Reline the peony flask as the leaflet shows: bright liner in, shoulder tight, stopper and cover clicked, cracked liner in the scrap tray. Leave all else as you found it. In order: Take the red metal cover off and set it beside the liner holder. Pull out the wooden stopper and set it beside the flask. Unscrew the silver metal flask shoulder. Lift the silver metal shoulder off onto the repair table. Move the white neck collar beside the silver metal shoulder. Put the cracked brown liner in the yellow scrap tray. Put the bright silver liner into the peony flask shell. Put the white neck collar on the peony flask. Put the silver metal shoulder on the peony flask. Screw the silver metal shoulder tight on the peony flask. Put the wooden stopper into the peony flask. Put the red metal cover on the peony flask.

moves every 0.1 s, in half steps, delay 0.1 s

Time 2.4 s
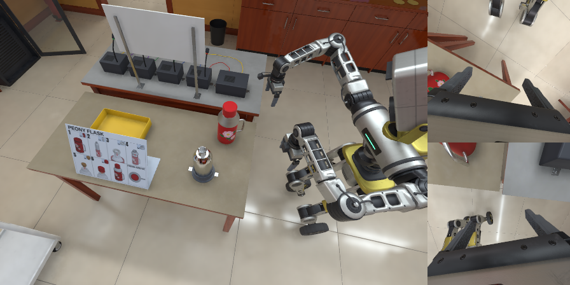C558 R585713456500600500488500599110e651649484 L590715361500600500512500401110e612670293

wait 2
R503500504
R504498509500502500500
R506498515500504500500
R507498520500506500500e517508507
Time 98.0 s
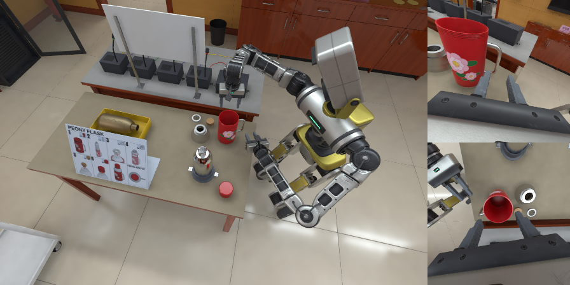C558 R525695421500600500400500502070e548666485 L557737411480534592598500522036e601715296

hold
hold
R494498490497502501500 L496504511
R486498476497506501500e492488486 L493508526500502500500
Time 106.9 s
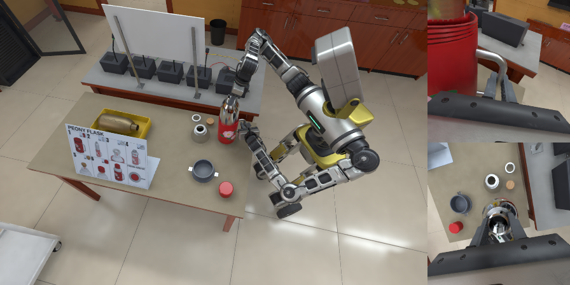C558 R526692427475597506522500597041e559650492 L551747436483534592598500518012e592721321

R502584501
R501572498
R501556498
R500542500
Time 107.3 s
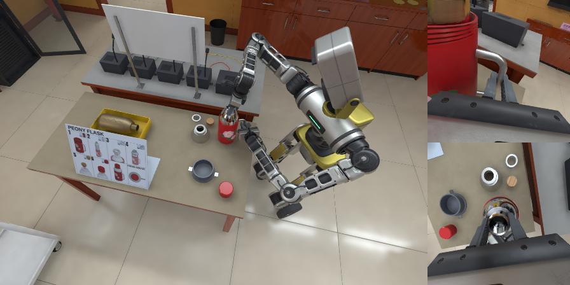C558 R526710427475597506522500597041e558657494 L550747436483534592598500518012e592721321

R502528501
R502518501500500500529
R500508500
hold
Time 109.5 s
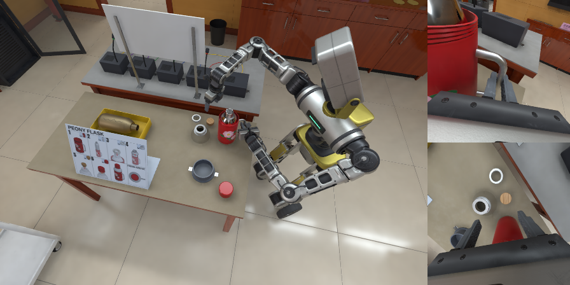C558 R502723447487599503563506577080e559664496 L551747436483534592598500518012e592721321

R446582539495534493500
R450584536495536493500
R452586533497536494500
R456586530497534494500
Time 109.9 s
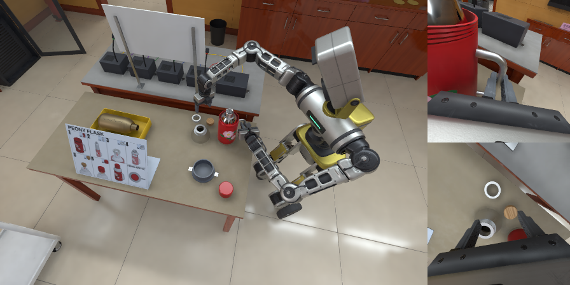C558 R490740456493600502582505558080e553667491 L551747436483534592598500519012e592721321

R460584526497532494500
R466572520497528496500e467530456
R473558515497522496500
R483540509499514497500
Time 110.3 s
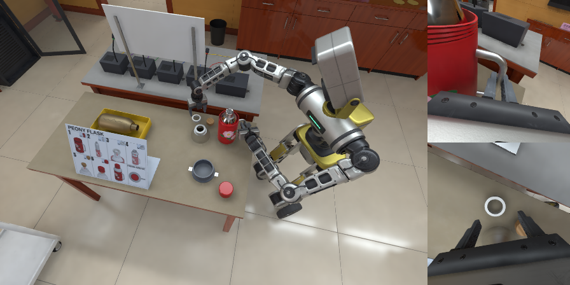C558 R481757462499600501593501536080e545674481 L551747436482534592598500519012e592721321

R493526505500508500500
R497510501499504502500
hold
hold
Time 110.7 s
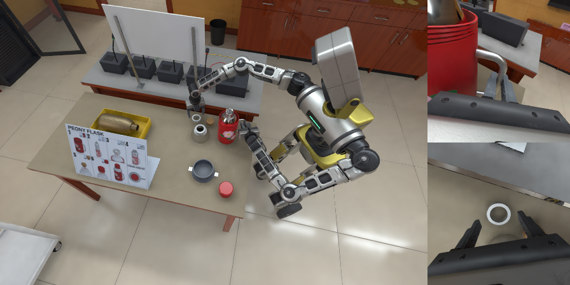C558 R479763463500600500596500529080e543678477 L551747436483534592598500519012e592721321

R500510500
R500520500
R498532499
R500540500
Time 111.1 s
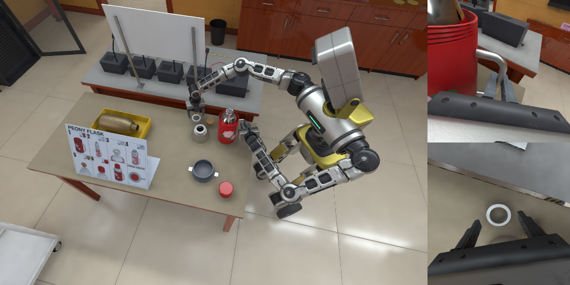C558 R479766463500600500596500529080e543679477 L551747436483534592598500519012e592721321

R500534500
R500520500
R500510500
hold
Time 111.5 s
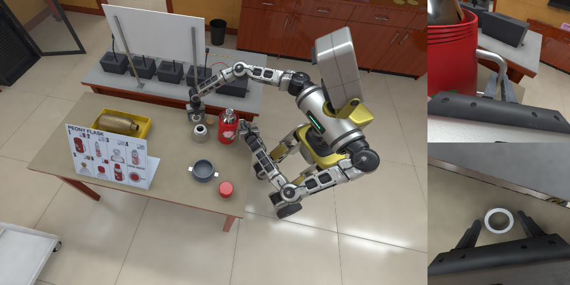C558 R479772463500600500596500529080e542683474 L550747436483534592598500519012e592721321

hold
R500500500500500500462
hold
hold
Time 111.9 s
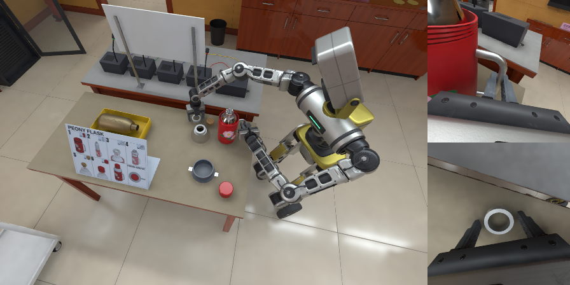C558 R479773463500600500596500529071e542684474 L550747436483534592598500519012e592721321

hold
hold
hold
R499488502
R499474502
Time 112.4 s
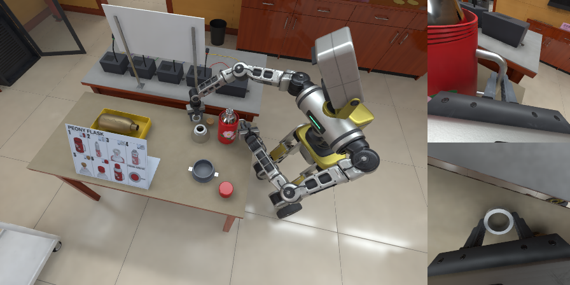C558 R479773463500600500596500529056e542684474 L550747436483534592598500519012e592721321

R500454500
R500442500
R500448500
R500466500e501480507
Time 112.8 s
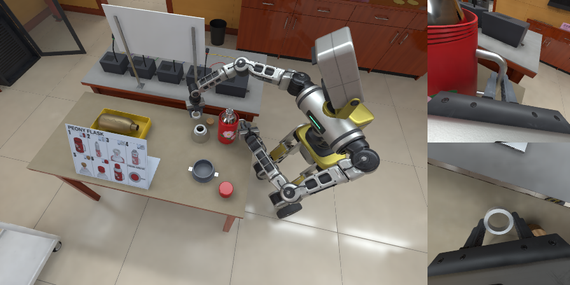C558 R479762463499600500596501529056e543679477 L550747436483534592598500518012e592721321

R500484500501500498500e498488499
Re499496497
hold
hold
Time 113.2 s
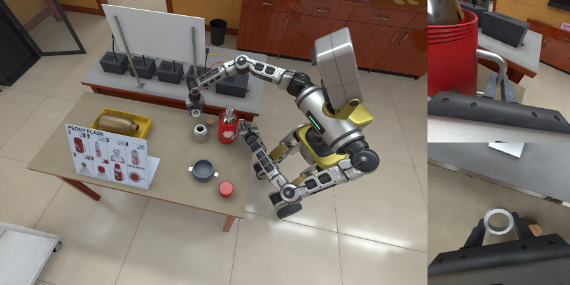C558 R479759463500600500596500529056e543676478 L550747436483534592598500518012e592721321

R505488496
R509474491500498500500
R519452486500494500500
R529432477500490500500
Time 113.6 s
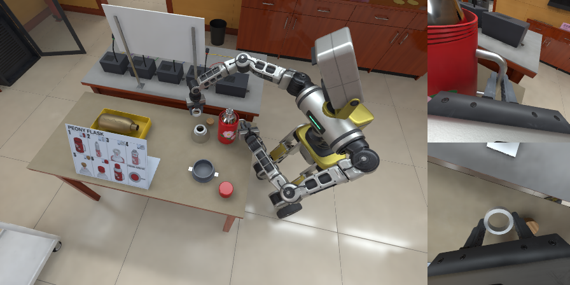C558 R480755462500600500595500530056e544674480 L550747436483534592598500518012e592721321

R539416471498490499500
R546410466498490499500e531460535
R551410462501490498500e531464531
R552412460501488498500e526470524
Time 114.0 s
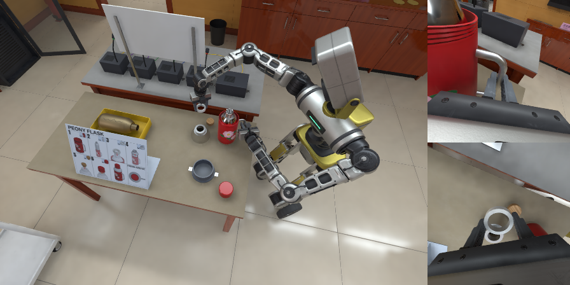C558 R489737456499600500593501538056e551666488 L550747436483534592598500518012e592721321

R556414458499488497500
R559416455499488497500
R564422451501488498500
R568428449501490498500
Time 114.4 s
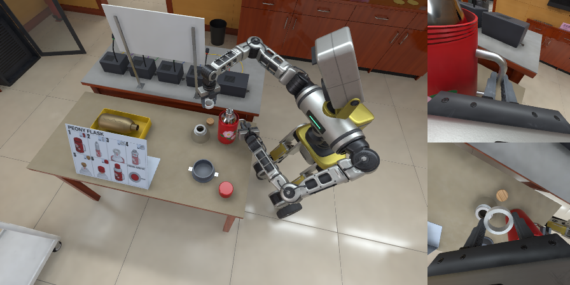C558 R501718446500600500589500546056e556661493 L550747436483534592598500518012e592721321

R571438446499490497500
R572448444498488499500e505478498
R569462447500490500500
R563478453501492498500
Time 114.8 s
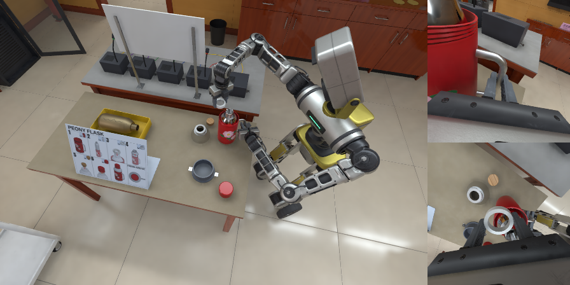C558 R517706435499600500585501553056e558657494 L550747436483534592598500518012e592721321

R552494460499492497500
R540504470
R524510481
R509512491498498499500
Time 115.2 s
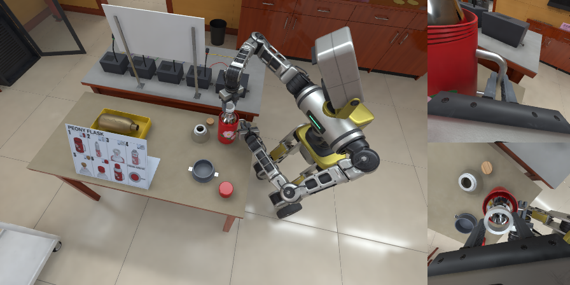C558 R527705427500600500582500557056e558655492 L550747436483534592598500518012e592721321

hold
R500504500
hold
hold
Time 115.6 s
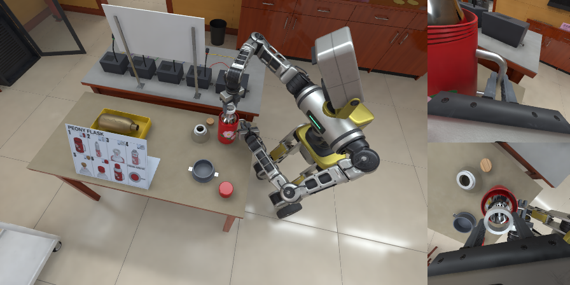C558 R527706427500600499582500557056e557656492 L551747436483534592598500518012e592721321

R499504502489500491500
R497508501478500483500
R496510503482500488500
R500510500
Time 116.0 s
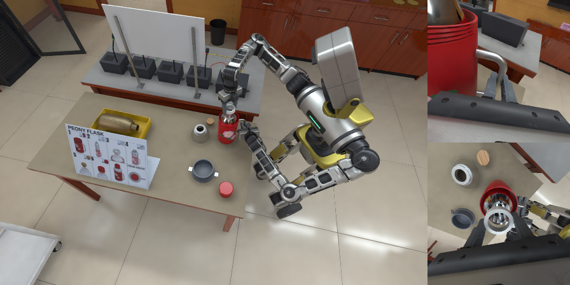C558 R527707427508599490582500557056e559658494 L551747436483534592598500518012e592721321

R503506495
R504502493502500501500
R503502495510500506500
R501504498516500512500
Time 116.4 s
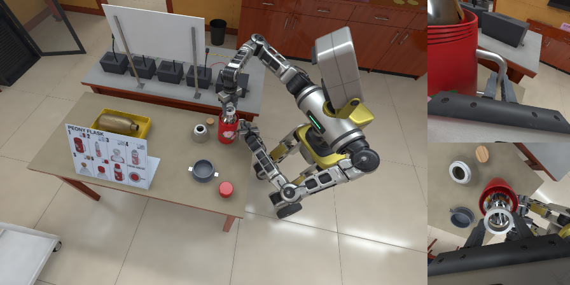C558 R527709426507599490582500557056e559659495 L551747436483534592598500518012e592721321

R500506500515500511500
R499508502509500508500e496488491
R499506502
hold
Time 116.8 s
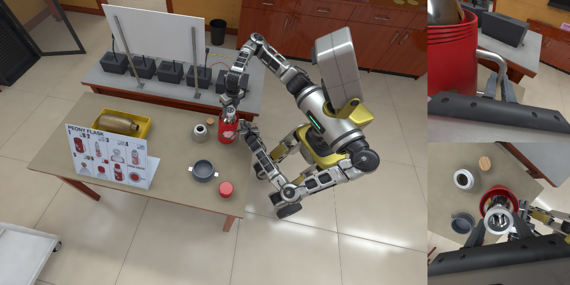C558 R527710426500600500582500557056e557656492 L551747436483534592598500518012e592721321

hold
R500506500
R500516500
R500524500
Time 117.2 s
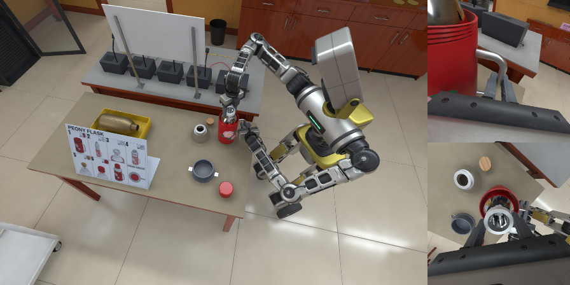C558 R527711426500600500582500557056e557656492 L551747436483534592598500518012e592721321

R500528500
R500526500
R500518500502500501524
hold
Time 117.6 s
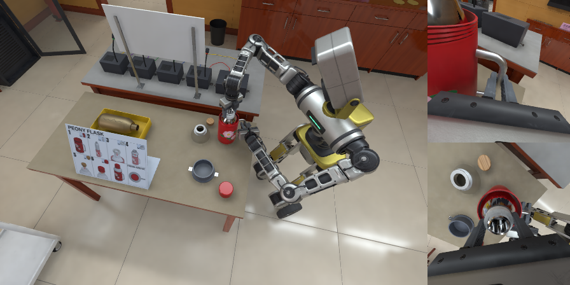C558 R527716426500600500582500557056e556658492 L551747436483534592598500518012e592721321

R500502500500500500500
hold
hold
hold
R500488500
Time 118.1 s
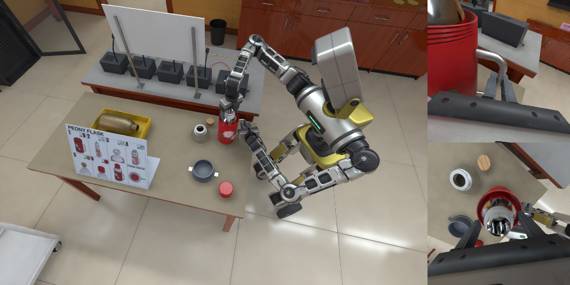C558 R527717426500600500582500557080e556658492 L551747436483534592598500518012e592721321

R500474500
R500460500
R500454500500498500500
R491464500500486500500
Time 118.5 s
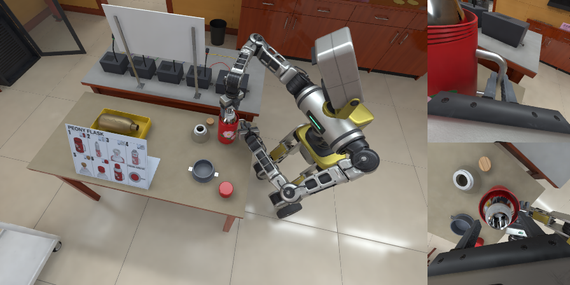C558 R527711426500600500582500557080e557657492 L551747436483534592598500518012e592721321

R481480501500470500500
R469494503500448500500e492492489
R458504506500428500500e491494488
R449508506500414500500
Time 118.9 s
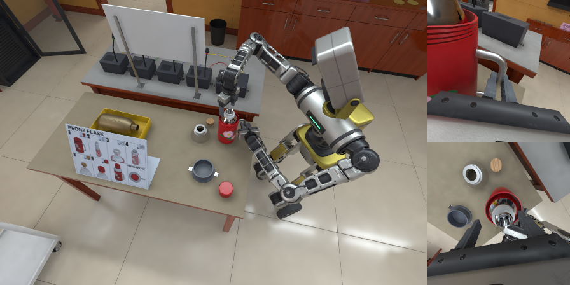C558 R522707427500600500562500579080e556655491 L551747436483534592598500518012e592721321

R444512505500408500510
R443516507500406500500
R446520506502404501500
R449522506502404501500e483504481
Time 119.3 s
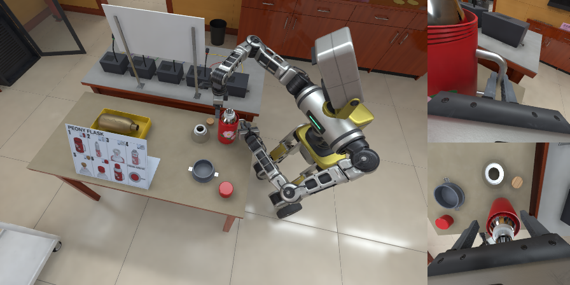C558 R510710428501600500498500600090e552656488 L551747436483534592598500518012e592721321

R449526506500404500500e482504479
R451532505500404500500e483512481
R456536505499406502500e483514481
R459540504499406502500e485514482
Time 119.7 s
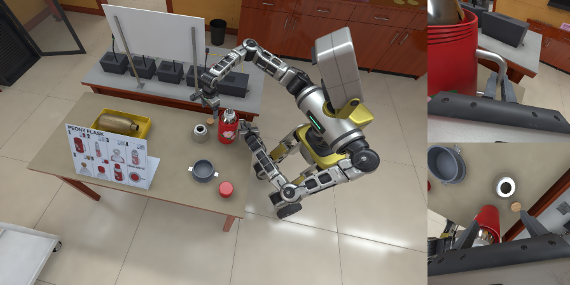C558 R500716429501600500433500574090e548658483 L551747436483534592598500518012e592721321

R463544505500404500500e485516482
R468548505500404500500e487520486
R473550503499406502500e487520486
R478552502500406500500
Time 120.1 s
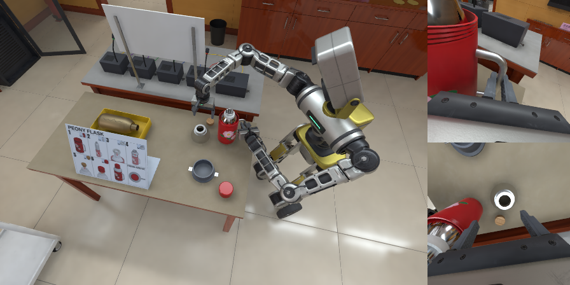C558 R492726430501600500401501513090e545662479 L551747436483534592598500518012e592721321

R482554504502404501500
R486556501499404502500
R490556501500406500500
R490554501500408500500e494520490
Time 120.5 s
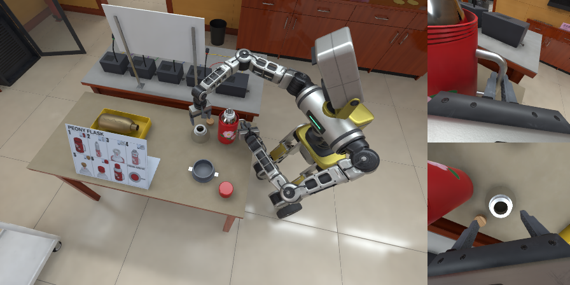C558 R488738431500600500417500445090e543668476 L551747436483534592598500518012e592721321

R493552501500412500500e494518490
R497546501500424500500e497518494
R500536500500440500500e499516497
R500524500499458502500e500510500
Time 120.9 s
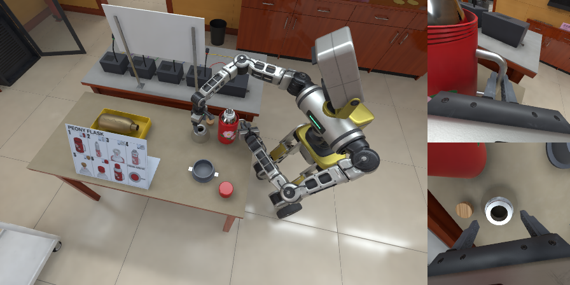C558 R487748431501600500463501407090e541672474 L551747436483534592598500518012e592721321

R498514499499476502500e499502497
R500508500500490500500e498502499
R500502500
R500500500500500500500
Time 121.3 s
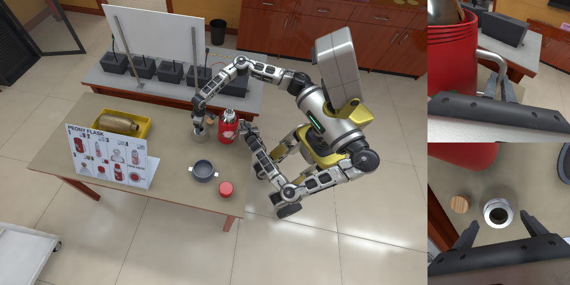C558 R487751431500600500479500402090e541674473 L551747436483534592598500518012e592721321

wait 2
R499508502
R501516503
R500528500
R500534500
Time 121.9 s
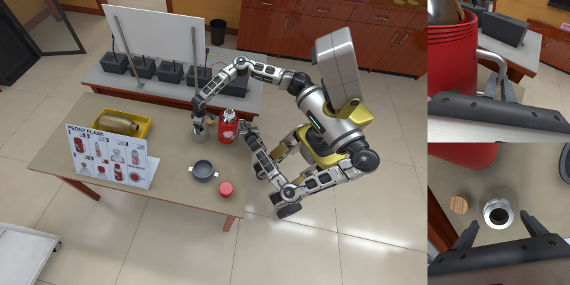C558 R487753431500600500479500402090e541675473 L551747436483534592598500518012e592721321

R500528500
R500518500
hold
R500502500
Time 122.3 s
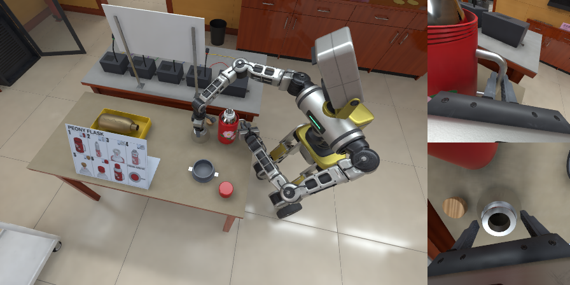C558 R487759431500600500479500402090e540677472 L551747436483534592598500518012e592721321

R500500500500500500460
hold
hold
hold
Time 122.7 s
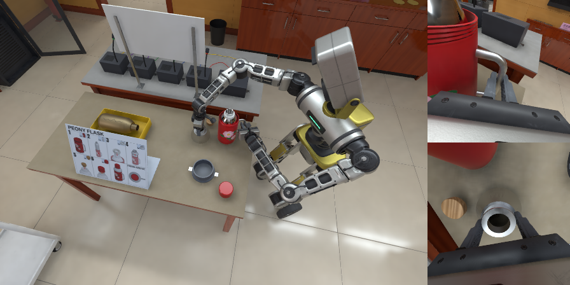C558 R487759431500600500479500402066e540677472 L551747436483534592598500518012e592721321

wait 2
R500488500
R500474500
R498452499
R500438500
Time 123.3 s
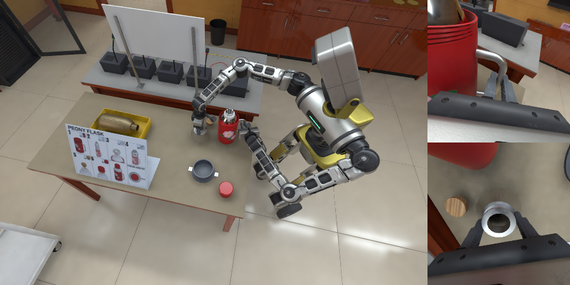C558 R487755431500600500479500402066e540676473 L551747436483534592598500518012e592721321

R500446500e503472506
R500466500
R500484500
R500494500
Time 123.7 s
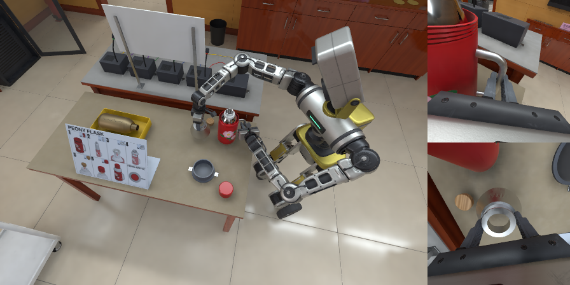C558 R487746431500600500479500402066e541671474 L551747436483534592598500518012e592721321

hold
hold
R503490499500496500500
R505476498500490500500
R510452499500482500500
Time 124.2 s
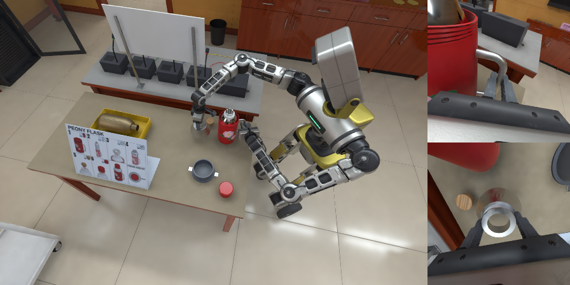C558 R487745431500600500480500402066e541671475 L551747436483534592598500518012e592721321

R515432497500476500500
R520414497500470500500
R522404498501466498500
R522398498501464498500e514464512
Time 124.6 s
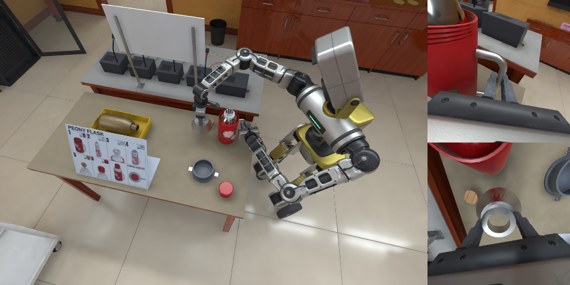C558 R490731430500600500497500400066e544666478 L551747436483534592598500518012e592721321

R520398497500462500500e512458507
R522400498500462500500
R524400498501464498500
R530402496501464498500
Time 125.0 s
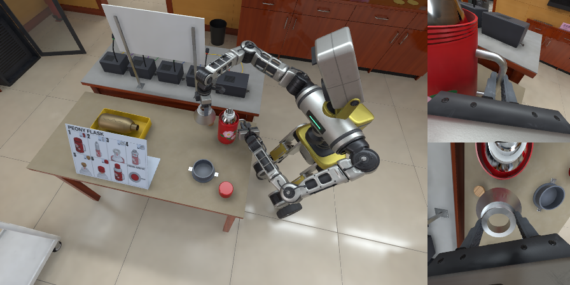C558 R495709430499600500525500403066e547659481 L551747436483534592598500518012e592721321

R540408495500464500500
R556430495500466500500
R568454492500470500500e521484521
R578482491501470498500
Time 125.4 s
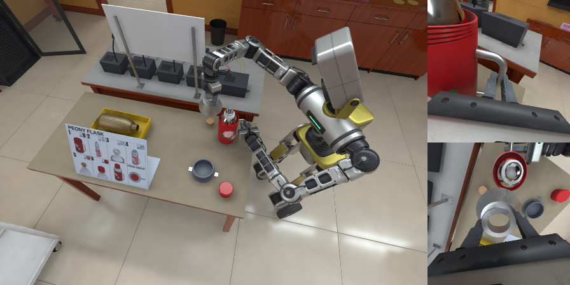C558 R504690429499600500550501413066e549654482 L551747436483534592598500518012e592721321

R583504491499470497500
R573518493499474497500
R558522494499478497500
R542524494500484500500
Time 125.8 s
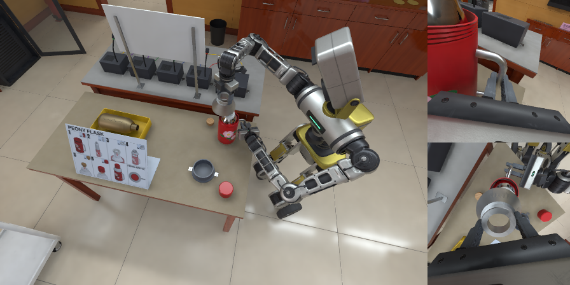C558 R521689427500600500567500426066e554654488 L551747436483534592598500518012e592721321

R528526495500488500500
R514538499
R504550500
R500552500e504512509
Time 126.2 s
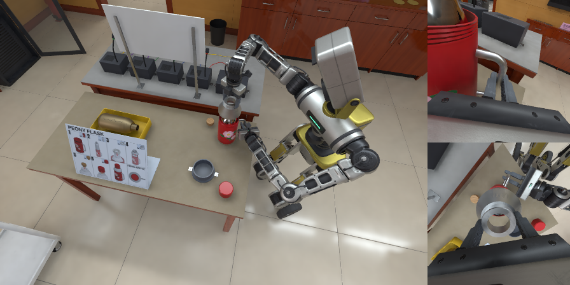C558 R527695427500600500574500433066e555657491 L551747436483534592598500518012e592721321

R500544500
R500530500
R500520500
hold
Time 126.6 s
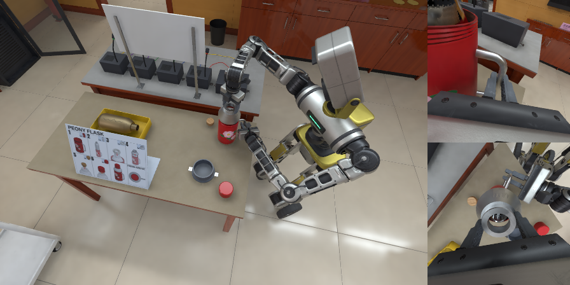C558 R527705427500600500574500433066e556660492 L551747436483534592598500518012e592721321

hold
hold
R499502502
R499506502
R500510500
